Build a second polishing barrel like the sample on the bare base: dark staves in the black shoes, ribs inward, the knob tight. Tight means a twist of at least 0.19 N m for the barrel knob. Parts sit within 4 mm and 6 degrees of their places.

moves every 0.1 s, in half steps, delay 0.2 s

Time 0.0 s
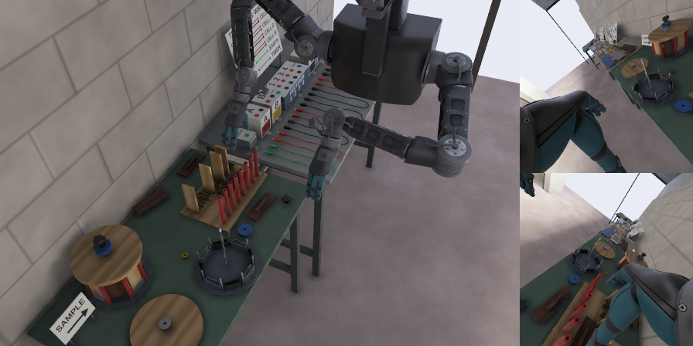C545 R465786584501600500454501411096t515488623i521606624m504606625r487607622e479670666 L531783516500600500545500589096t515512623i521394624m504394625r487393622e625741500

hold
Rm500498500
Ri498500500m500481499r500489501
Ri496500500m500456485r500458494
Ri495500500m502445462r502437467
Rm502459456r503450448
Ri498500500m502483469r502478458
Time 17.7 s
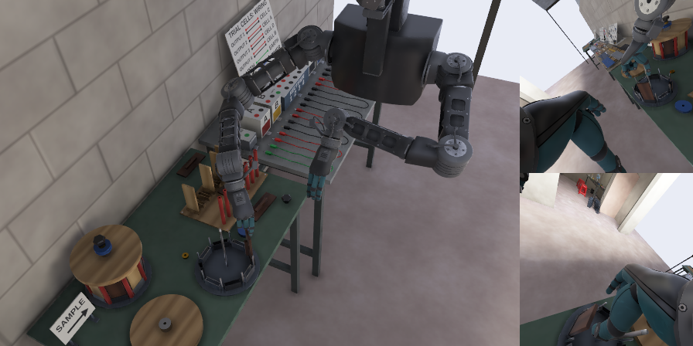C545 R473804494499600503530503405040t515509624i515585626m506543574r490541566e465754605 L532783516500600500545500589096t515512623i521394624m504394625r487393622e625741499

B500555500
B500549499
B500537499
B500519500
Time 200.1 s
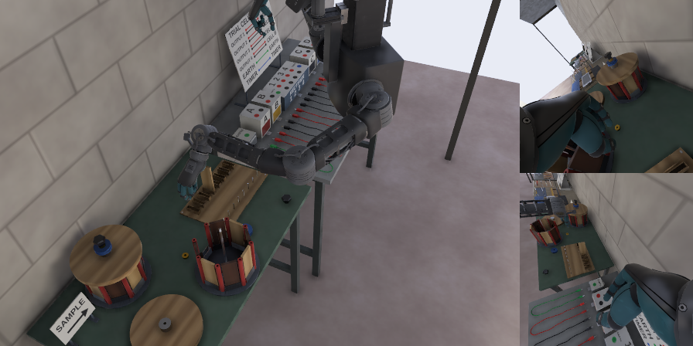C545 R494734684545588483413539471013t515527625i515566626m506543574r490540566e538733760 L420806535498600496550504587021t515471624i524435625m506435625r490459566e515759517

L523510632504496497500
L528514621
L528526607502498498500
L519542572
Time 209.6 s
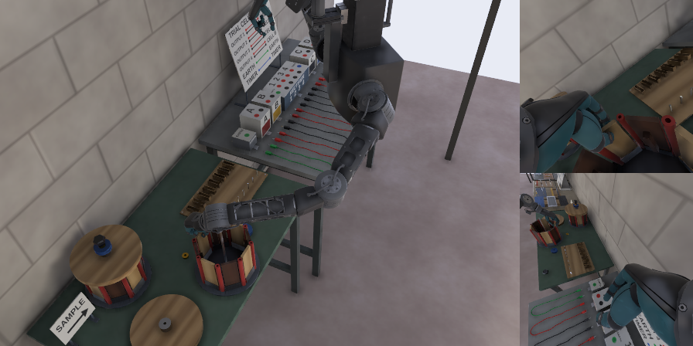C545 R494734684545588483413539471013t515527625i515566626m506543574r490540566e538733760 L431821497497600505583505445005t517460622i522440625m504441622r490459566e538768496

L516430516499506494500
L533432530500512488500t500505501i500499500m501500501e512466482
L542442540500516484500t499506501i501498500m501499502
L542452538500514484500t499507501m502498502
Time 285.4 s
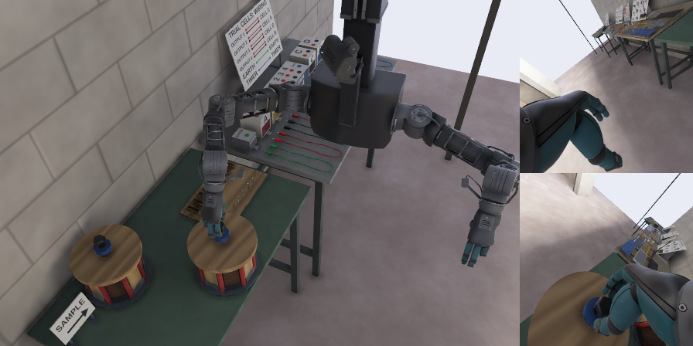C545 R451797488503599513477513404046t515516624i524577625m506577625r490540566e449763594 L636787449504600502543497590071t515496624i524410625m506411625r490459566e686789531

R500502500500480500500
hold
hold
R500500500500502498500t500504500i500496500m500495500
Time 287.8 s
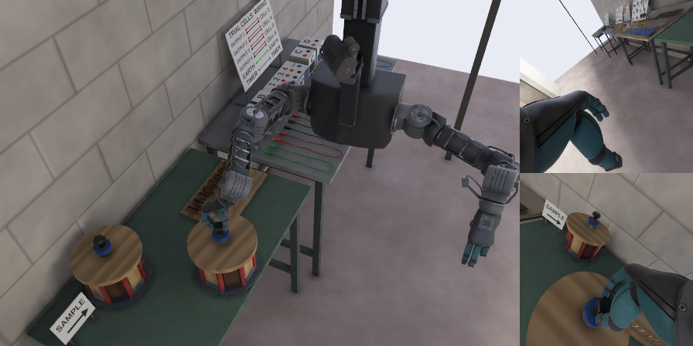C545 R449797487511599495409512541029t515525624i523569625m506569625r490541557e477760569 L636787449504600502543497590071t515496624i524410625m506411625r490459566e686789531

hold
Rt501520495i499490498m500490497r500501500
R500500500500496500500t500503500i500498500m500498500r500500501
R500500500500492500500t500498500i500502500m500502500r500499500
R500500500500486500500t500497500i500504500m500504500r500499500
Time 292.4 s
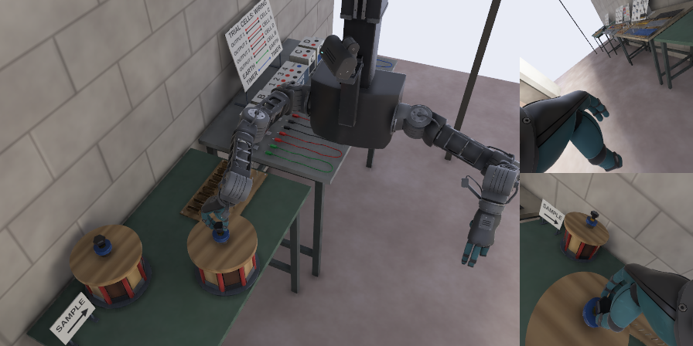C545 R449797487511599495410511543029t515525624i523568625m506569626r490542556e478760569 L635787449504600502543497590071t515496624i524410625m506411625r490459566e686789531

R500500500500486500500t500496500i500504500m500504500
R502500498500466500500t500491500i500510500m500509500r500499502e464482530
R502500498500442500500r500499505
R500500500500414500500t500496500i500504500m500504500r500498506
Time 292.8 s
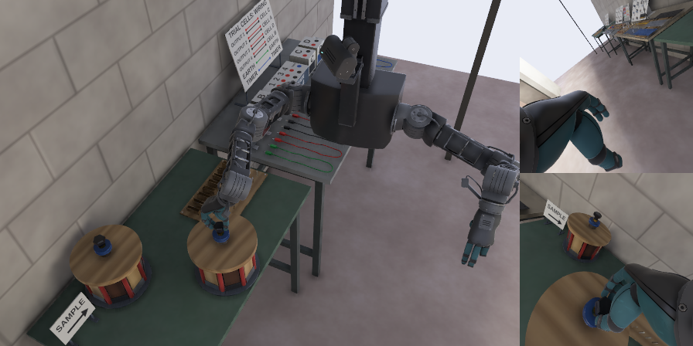C545 R449797488511599496408512538035t515521625i523571625m506571626r490542556e476759570 L636787449504600502543497590071t515496624i524410625m506411625r490459566e686789531

R500500500500396498500r500499506e420486572
R502500500500386498500t500502500r500499504
R504500497500384498500i501499500r500500503
R504500497498384498500e446518556
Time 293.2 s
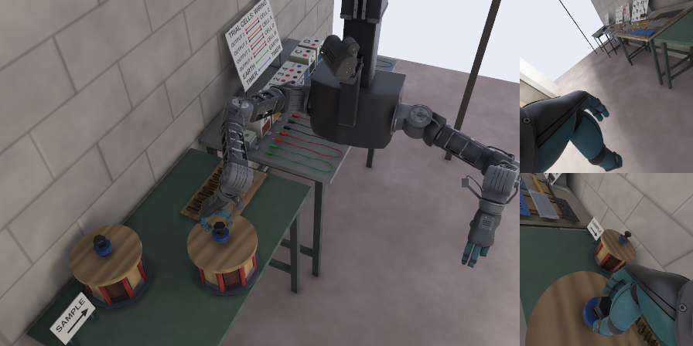C545 R450798487512599502401512494049t515515625i523579626m506578626r490540562e463756581 L636787449504600502543497590071t515496624i524410625m506411625r490459566e686789531

R502500500498386498500
R502498502498388498500
R500500500500390498500
R500500498500402498500e494528499
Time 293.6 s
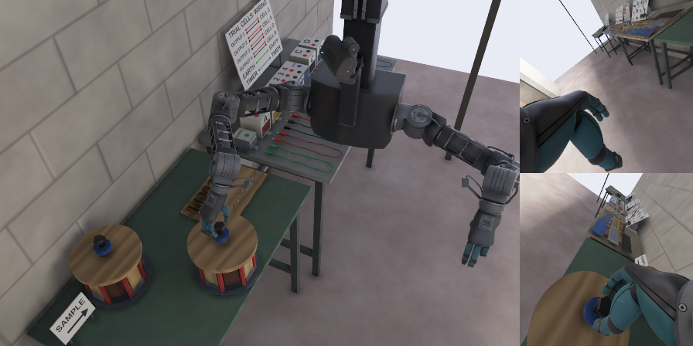C545 R451797488507599511444513418047t515516625i524578626m506578626r490540566e452758593 L636787449504600502543497590071t515496624i524410625m506411625r490459566e686789531

R500502500498420498500
R502500500498452500500
R500502500500480500500
hold
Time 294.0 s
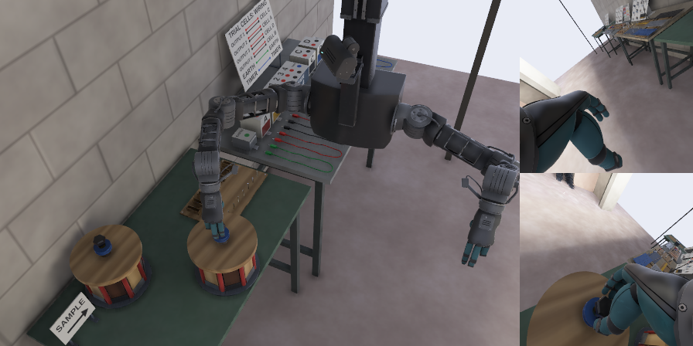C545 R451797488499599513508513401047t515516625i524578626m506578626r490540566e449764593 L636787449504600502543497590071t515496624i524410625m506411625r490459566e686789531

hold
R500500500500504500500t500505500i500495500m500494500
Ri500494500
R500500500500506500500t500505500i500494500m500494500
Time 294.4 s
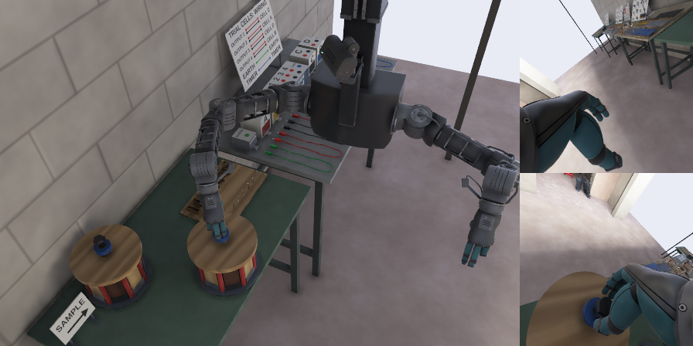C545 R451797488498599512517513402047t515516625i524578626m506578626r490540566e450765593 L636787449504600502543497590071t515496624i524410625m506411625r490459566e686789531

R500500500500506500500t500505500i500494500m500494500
R500500500500508500500t500505500i500494500m500494500
R498500500500512500500t500505500i500499500m500498500
R498500500500534500500t500507498i499496499m500495498
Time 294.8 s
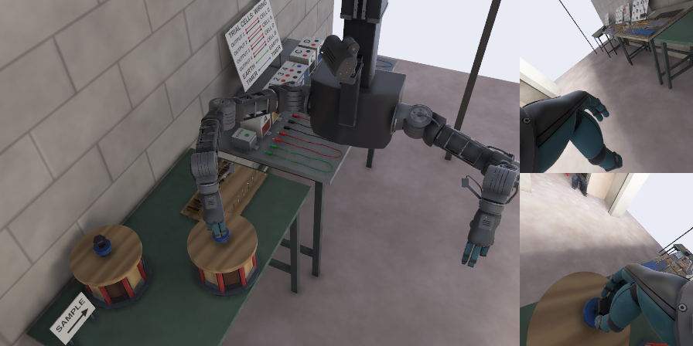C545 R451797488499599513513513402034t515522625i524571626m506571626r490540566e449765593 L636787449504600502543497590071t515496624i524410625m506411625r490459566e686789531

R498500500500560500500t502520494i498490497m500489495r500500498e499476508
R498500500500586502500t503531489i498483495m500483493r500500497
R496500501502602502500t504533488i498482495m499483493
R496500501500612500500t503533488m499482493r500500497
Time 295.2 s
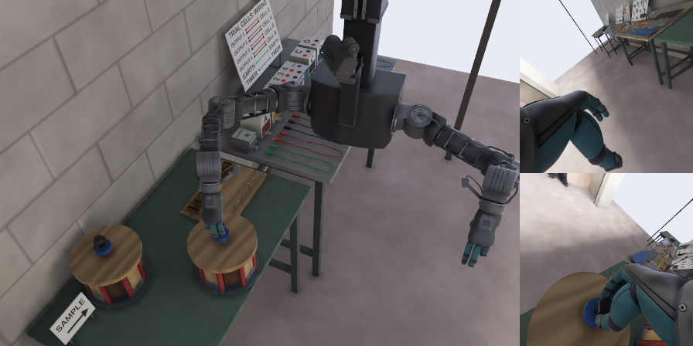C545 R451798488502599513491513401031t515524624i524569626m506569626r490540565e449763594 L636787449504600502543497590071t515496624i524410625m506411625r490459566e686789531

R496498501500616500500r500500497e541470462
R496498503500618500500
R496498503500618500500r500500497
R496498503500618500500e574496429
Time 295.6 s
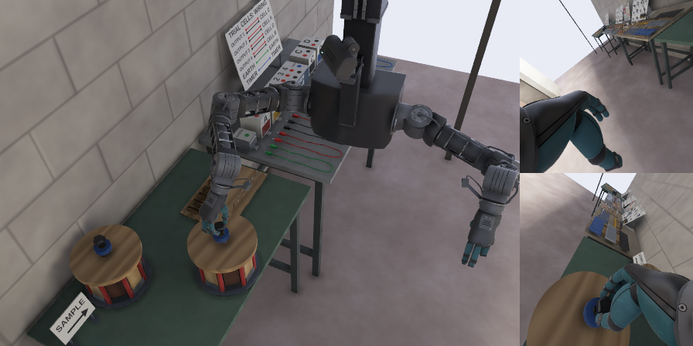C545 R450798487510599509426513434028t516525624i525567625m506569626r490540561e454757590 L636787449504600502543497590071t515496624i524410625m506411625r490459566e686789531

R496498503502616502500i496484495r500501497
R499498504502600502500
R501498504500580500500
R501498504500550500500r500501499
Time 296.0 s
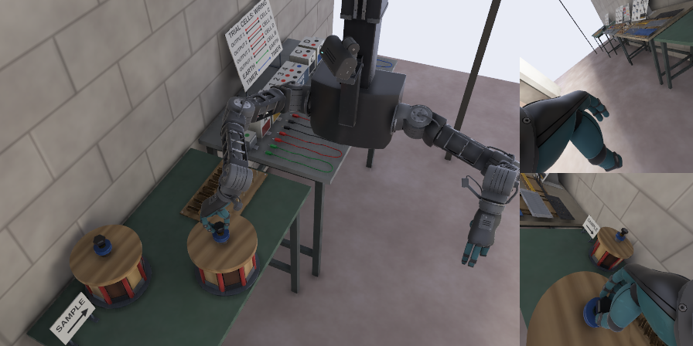C545 R450798487513599500401513501028t516525624i525567625m506568625r490540558e468756576 L636787449504600502543497590071t515496624i524410625m506411625r490459566e686789531

hold
hold
Rr499501499
Rt501528490i497486496m500485494
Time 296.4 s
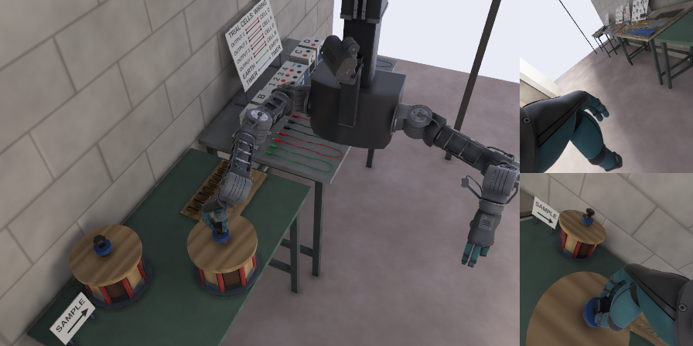C545 R449798487511599494413512548028t517525624i524567625m506568625r490542556e481761567 L636787449504600502543497590071t515496624i524410625m506411625r490459566e686789531

Rt500512497i499494499m500494498r500501500
R500498500500494500500t500499500i500501500m500501500r501499501
R500498500500492500500t500497500i500503500m500503500
R500500500500488498500t500496500i500504500m500504500
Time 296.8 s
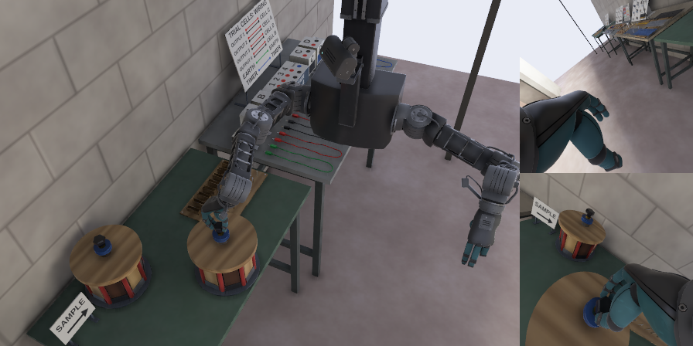C545 R449797487510599495413512548029t517525624i524568626m506568626r489543556e481761567 L636787449504600502543497590071t515496624i524410625m506411625r490459566e686789531

R500500500500470498500t499491500i499509500m500510500r500499503
R500500498500448500500t498493500m500507500r500499505e442476543
R500500498500424500500t498496500i499505500m501504500r500499505
R502500498500406498500t499500500i500501500r500499506
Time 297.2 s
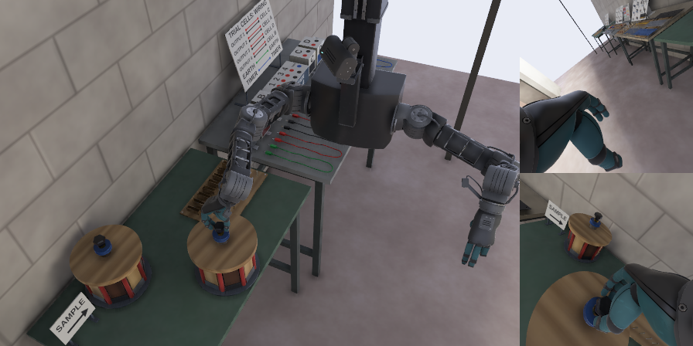C545 R450797487511599496409512539039t517520625i525573626m506574626r490542557e477759570 L636787449504600502543497590071t515496624i524410625m506411625r490459566e686789531

R502500500500394498500m500499500e422488572
R502500500500392498500r500500503
R504500499500392498500
R504500497500392498500e451518552
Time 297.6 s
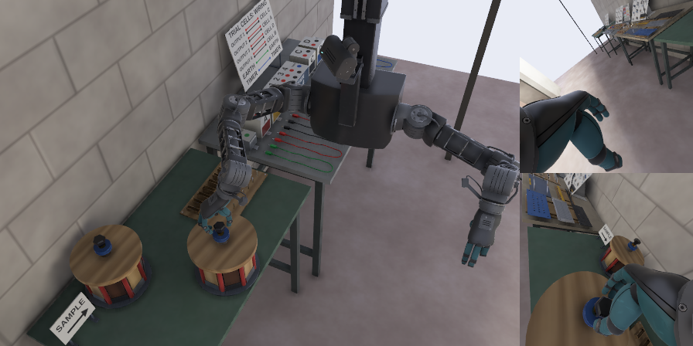C545 R450797488511599505406512469047t515516625i524578626m506578626r490540565e462755583 L636787449504600502543497590071t515496624i524410625m506411625r490459566e686789531

R502500500498392498500r500500501
R502502500498392498500
R502502500500404498500
R500500500500422500500
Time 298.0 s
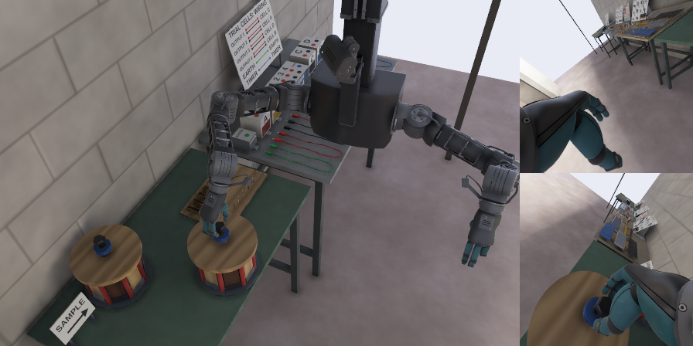C545 R451797488506599512453513413047t515516625i524578626m506577626r490540566e451758593 L636787449504600502543497590071t515496624i524410625m506411625r490459566e686789531

R500500498498452500500
hold
R500500500500496498500
hold
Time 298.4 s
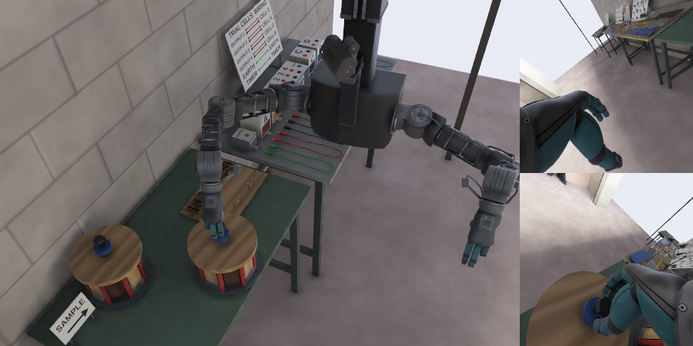C545 R451797488500599512498512401047t515516625i524578626m506577626r490540566e449764594 L636787449504600502543497590071t515496624i524410625m506411625r490459566e686789531

hold
R500500500500502500500t500504500i500495500m500496500e502490500
R500500500500504500500t500505500i500494500m500494500
R500500500500506500500t500505500i500493500m500494500
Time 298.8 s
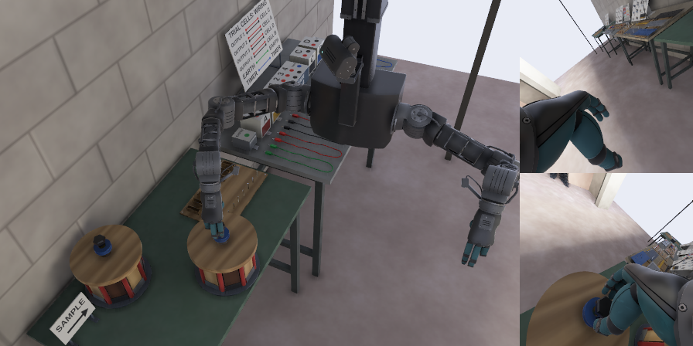C545 R451797488500599513498513401047t515516625i524578626m506577626r490540566e449764594 L636787449504600502543497590071t515496624i524410625m506411625r490459566e686789531

R500500500500506500500t500505500i500493500m501494500
R500500500500508500500t500504500i500493500m501494500
R500500500500512500500t499504500i499498500m500499500
R500500500500532500500t500506498i499494498m500496498
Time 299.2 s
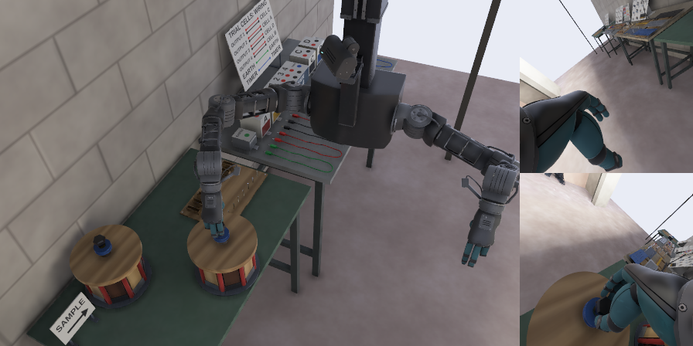C545 R451797488501599513494513401034t516522625i524570626m506570626r490540566e449763594 L636787449504600502543497590071t515496624i524410625m506411625r490459566e686789531

R498500502502556502500t502519495i498489497m499490496r500500497
R498500500502582502500t504530490i498483495m499483494
R498500500500600500500t504533488i497481494m499482493r500500497e525468480
R496500503500608500500i497480494m499482493r500500497
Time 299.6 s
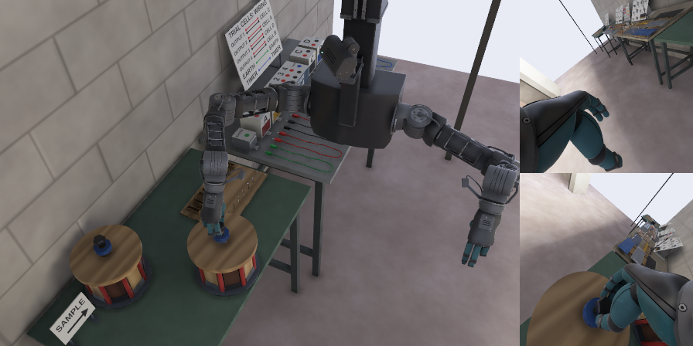C545 R451797488503599512473513405031t515524624i524569626m507570626r490540566e449761594 L636787449504600502543497590071t515496624i524410625m506411625r490459566e686789531

R496500503500610502500
R496500503502610502500r500500497
R499500504502612502500i498481494r500500497e569490433
R499500504500610500500
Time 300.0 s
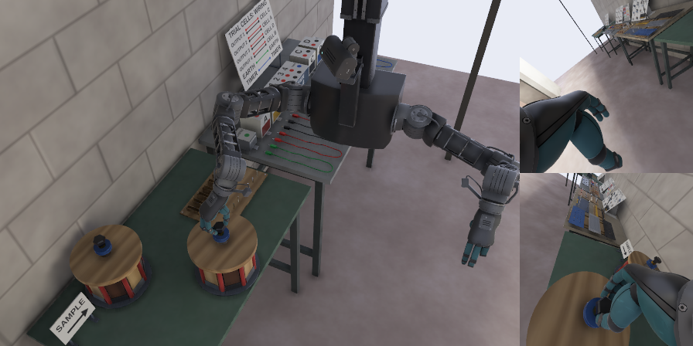C545 R450798487511599506412512454029t515524624i524568626m506568625r490540561e456756589 L636787449504600502543497590071t515496624i524410625m506411625r490459566e686789531

R499500504500606500500r500501497
R501500504502590500500
R500500502502572502500
R502500502500544502500r499501499
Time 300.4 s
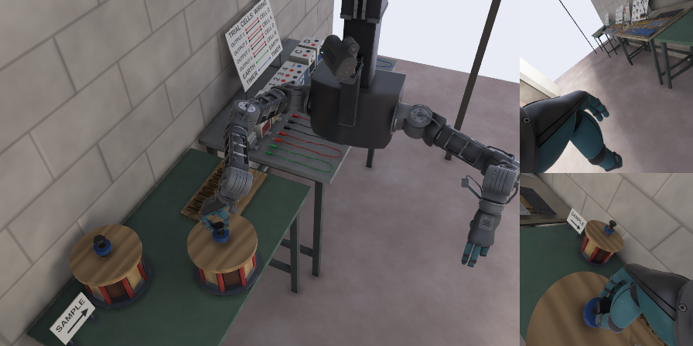C545 R449798487512599498403512519029t515524624i524568626m506568625r490541558e470757575 L636787449504600502543497590071t515496624i524410625m506411625r490459566e686789531

R502500502500520500500
hold
hold
R502500500500496500500t503530490i497483495m500485494r500501500
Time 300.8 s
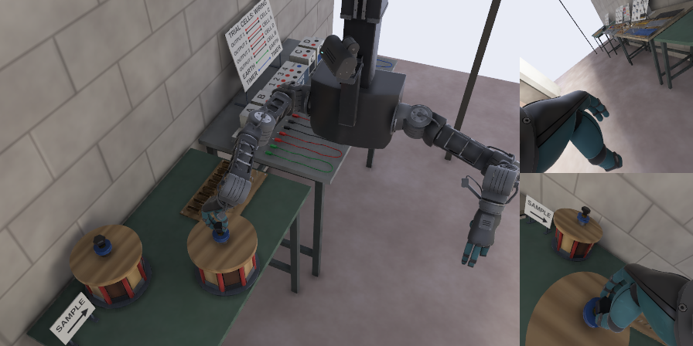C545 R449797488510599494416512553029t516524624i525568626m506568625r490542556e483761566 L635787449504600502543497590071t515496624i524410625m506411625r490459566e686789531

R502500500500494500500t501514497i499492498m500493498
R502500500500490500500t500499500i500501500m500501500r500499500
R502500500500486500500t500497500i500502500m500503500r500499500
R500500498500466498500t499496500i500504500m500504500
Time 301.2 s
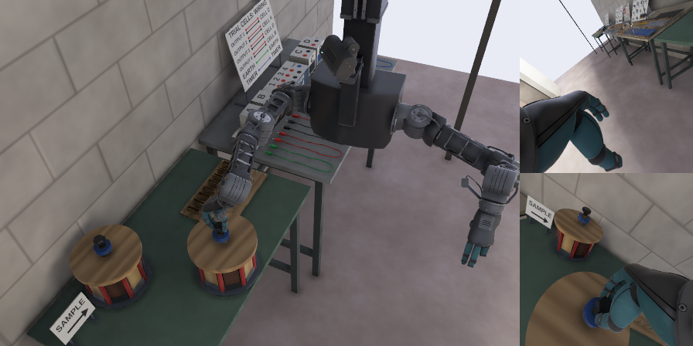C545 R449797488510599494415511551030t516524624i525569626m506569626r489543556e483761566 L635787449504600502543497590071t515496624i524410625m506411625r490459566e686789531

R500500498500442498500t499492500i499509500m500509500r500499503e432472548
R500500498500416500500t499494500i499508499r500499505
R500500500500398500500i499504500m500504500r500499507
R502500498500390498500r500499506e420490574
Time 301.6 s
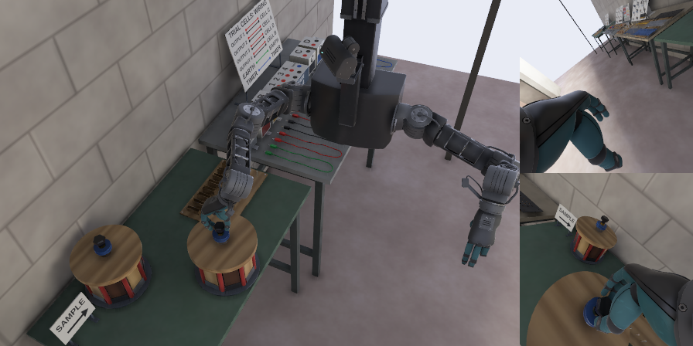C545 R450798487512599498404512524044t516518624i524576626m506576626r490541558e474758572 L636787449504600502543497590071t515496624i524410625m506411625r490459566e686789531

R502498498500388498500i500499500
R504500497500388498500r500500503
R502500500500388498500t500501500e450518556
R502500500500388498500
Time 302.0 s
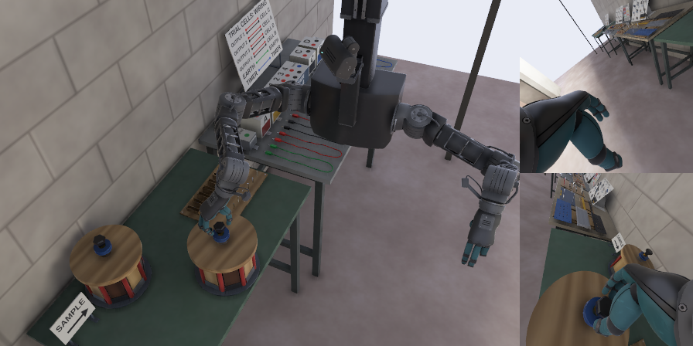C545 R450798487510599507414513450048t515516624i524578626m506578626r490540565e458755586 L636787449504600502543497590071t515496624i524410625m506411625r490459566e686789531

R502500500498390498500
R500502500498404498500
R500500500498426498500
R500500500500456500500
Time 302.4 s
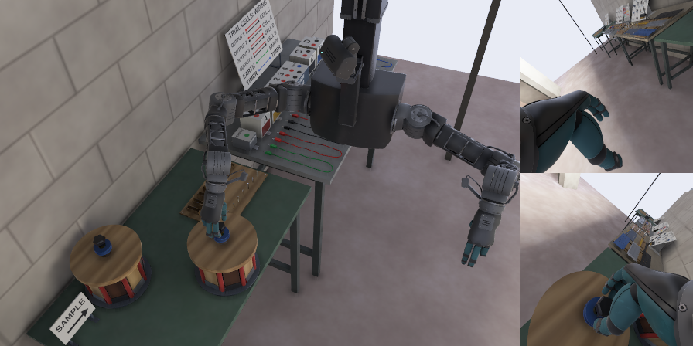C545 R451798488503599513474513404047t515516624i524578625m506578626r490540566e450760594 L636787449504600502543497590071t515496624i524410625m506411625r490459566e686789531

hold
hold
hold
R500500500500502500500t500505500i500495500m501494499
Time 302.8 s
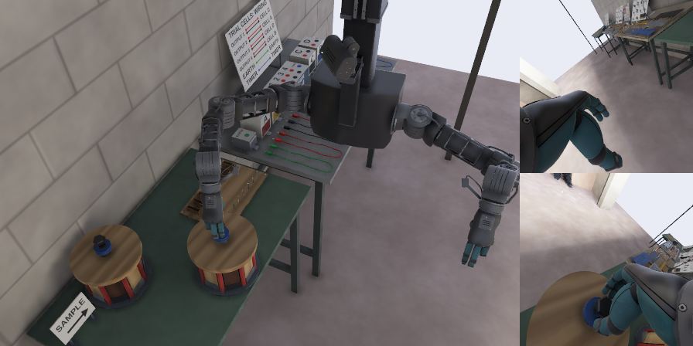C545 R451798488499599513500513401047t515516624i524578625m506578626r490540566e449764594 L636787449504600502543497590071t515496624i524410625m506411625r490459566e686789531

R500500500500504500500e500492502
R500498500500506500500i500495500m500494500
R500498500500506500500t500504500i500495500m500495500
R500502500500508500500t500504500i500495500m500495500
R500500500500512500500t500504500i500494500m500499500
